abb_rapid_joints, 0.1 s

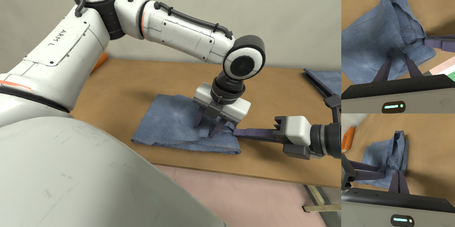R joints 82 51 -83 117 96 -49 47, 443 -25 846, 17 69 -71, 34 -72 -61, 2. L joints 113 24 -105 109 106 -83 79, 396 79 839, 3 7 -100, -4 -100 -8, 52. Torso joints 216. Base. Head 35 48. Camera 134 45 1184, 55 38 -74, 57 -82 0
T_ROB_R: MoveAbsJ [82.2,50.6,-83.0,117.2,95.6,-49.2,46.6], vmax, fine, tool0;
T_ROB_R: g_MoveTo 2.0;
T_ROB_L: MoveAbsJ [113.0,23.6,-105.0,108.8,106.1,-82.5,78.6], vmax, fine, tool0;
T_ROB_L: g_MoveTo 51.9;
Set_torso [216.5];
Set_base [0.0,0.0,0.0];
Set_head [35.0,47.9];

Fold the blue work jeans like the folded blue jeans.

T_ROB_R: g_MoveTo 0.1;
T_ROB_L: MoveAbsJ [112.9,23.4,-105.0,108.7,106.0,-82.4,78.7], vmax, fine, tool0;
T_ROB_L: g_MoveTo 46.7;
